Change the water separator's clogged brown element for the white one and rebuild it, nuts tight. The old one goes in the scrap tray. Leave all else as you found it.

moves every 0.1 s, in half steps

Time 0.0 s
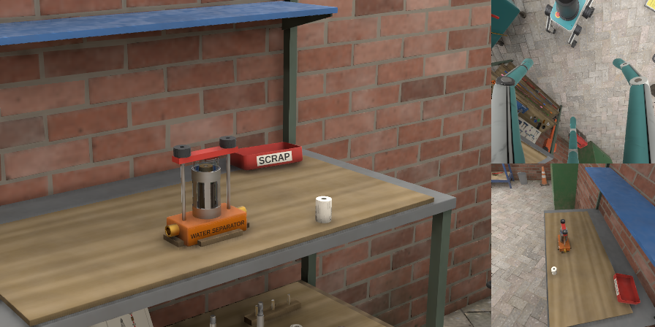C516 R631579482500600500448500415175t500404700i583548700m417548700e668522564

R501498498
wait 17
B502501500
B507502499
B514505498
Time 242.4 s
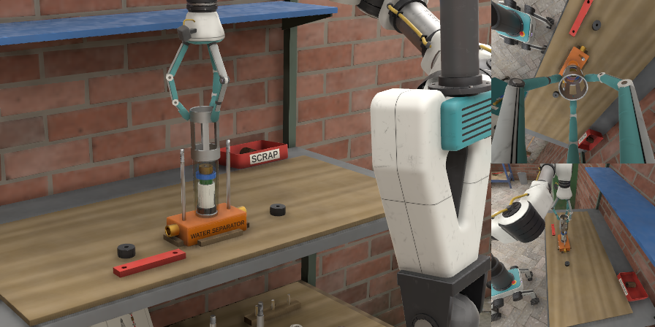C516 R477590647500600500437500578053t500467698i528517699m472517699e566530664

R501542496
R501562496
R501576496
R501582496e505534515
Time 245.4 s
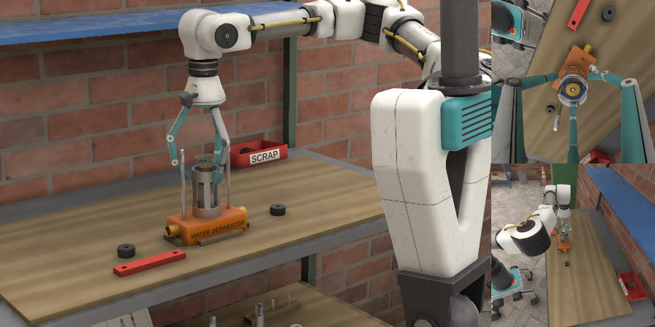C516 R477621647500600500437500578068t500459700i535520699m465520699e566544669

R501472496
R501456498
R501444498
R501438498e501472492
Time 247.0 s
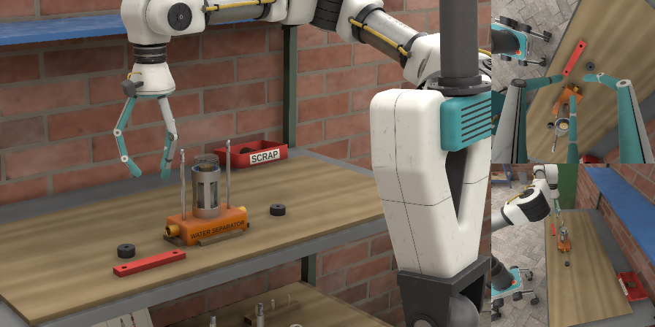C516 R455611612501600500437500578050t500468700i527516700m473515699e540535650

R475628455e461562491
R483632467e466562493
R490626477
R495610485
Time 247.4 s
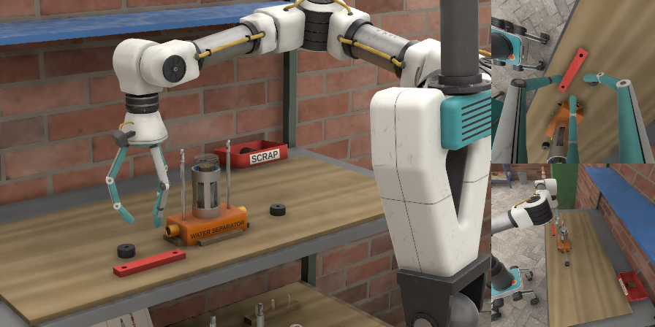C516 R452632607500600500438500578050t500468700i527516700m473515699e534545649

R497580490
R500544496
hold
hold
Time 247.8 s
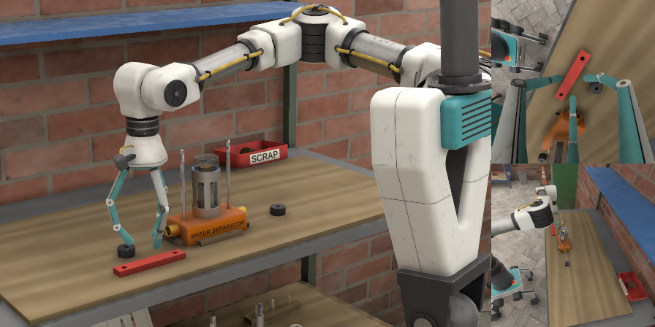C516 R452640606500600500438500578050t500468700i527516700m473515699e532550649

hold
R501506498
R501514498
R501526498
R501536498502498501500
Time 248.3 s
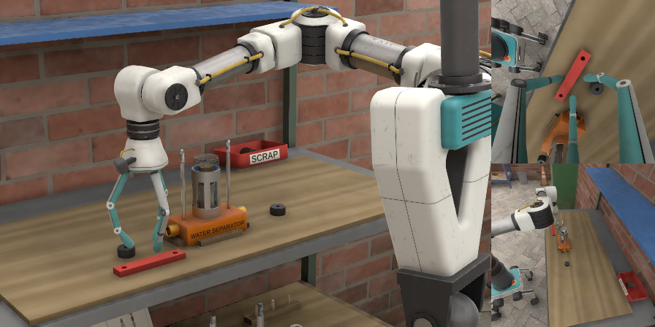C516 R452642606500600500438500578050t500468700i527516700m473515699e532552649

R499540497
R501542498
R501532498
R501522498
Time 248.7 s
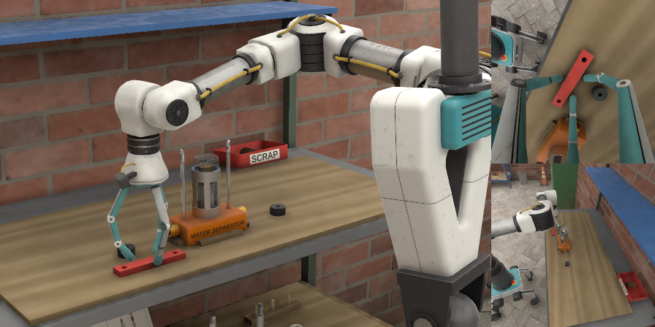C516 R452649607500600500437500578050t500468700i527516700m473515699e531555649

R499510497500500500500
hold
hold
Rt500503500i497498500m502499500
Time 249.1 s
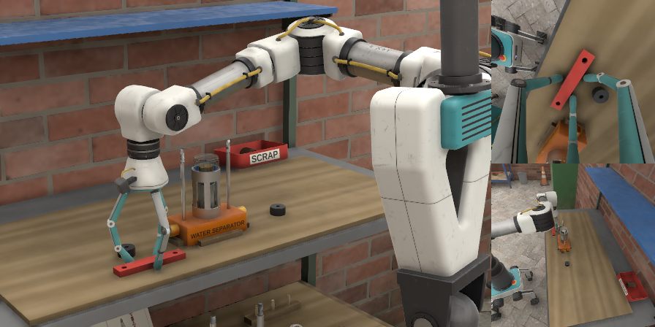C516 R452651607500600500437500578050t500468700i527516700m473515699e531556649

Rt500509500i492495500m507496500
Rt500512500i489494500m510495500
Rt500512500i490494500m510495500
Rt500499500i495496500m499500500
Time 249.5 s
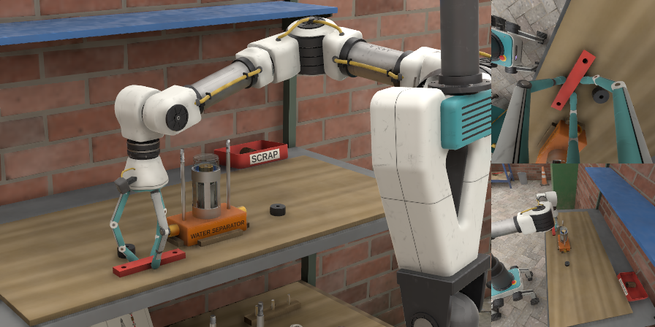C516 R452651607500600500437500578032t500477701i518512700m481512700e531556649

Rt500504498i497496498m502497499
Rt500509497i492493496m507494497
Rt500514496i488491495m513492496
Rt500515496i487490495m513491496
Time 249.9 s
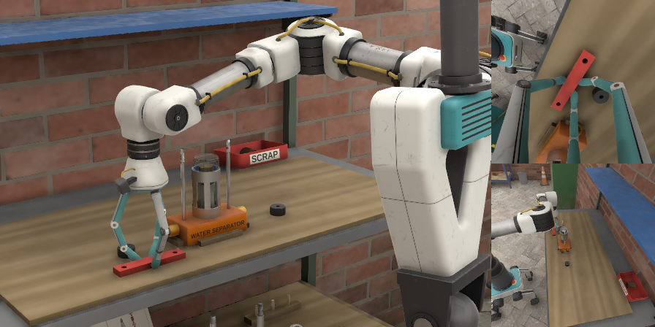C516 R452651607500600500437500578025t500477700i513511698m487511698e531556649

Ri490490496m508491497
Ri494489497m504491498
Ri495489497
Rm503490498
Ri496488497
hold
R501492496
R501482496i497488498m502490498
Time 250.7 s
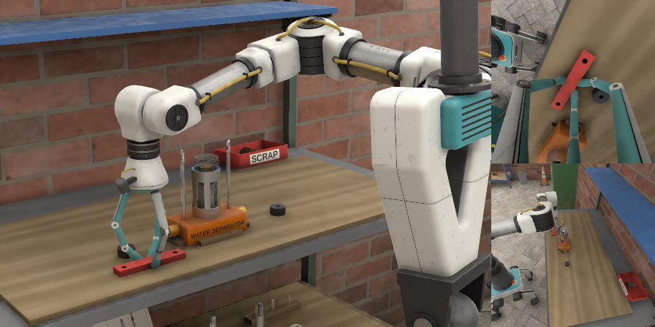C516 R452651607500600500437500578024t500477700i511510698m488510698e531556649

R501460498e503474499
R502430501
R505400504
R507378509i498487497m501490498
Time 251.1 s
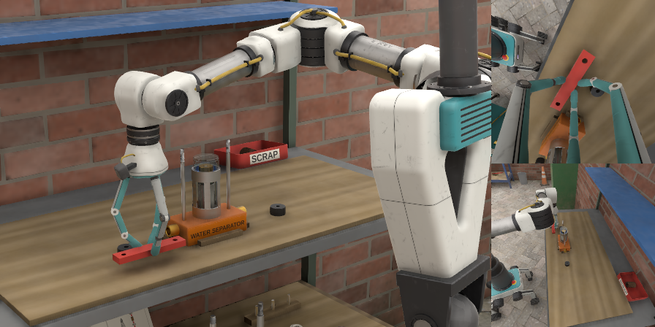C516 R452642607500600500437500578024t500476700i511510699m487510698e532551649

R514368519
R519366529
R527370541i498489497m500490498e543438515
R532376554e551438518
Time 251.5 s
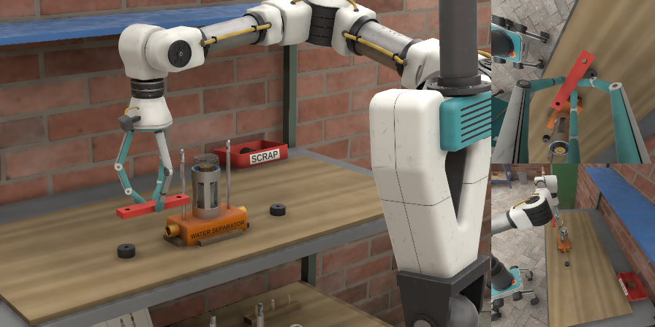C516 R455621611500600500437499578024t500476700i511509698m487509698e538541651

R541386566
R548400579
R555418593
R560434604
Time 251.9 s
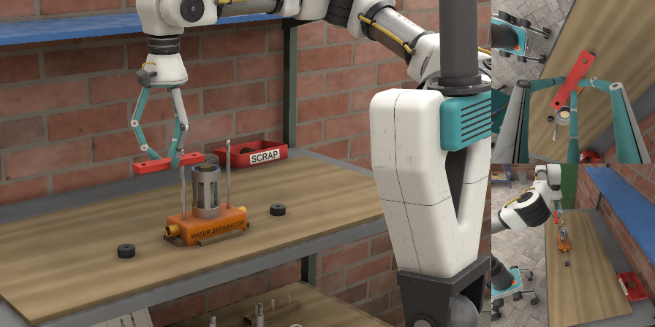C516 R462604624499600500437500578024t500476700i511510698m487509698e549533656

R564454609
R565472612e580500543
R560490599e573506538
R547504577
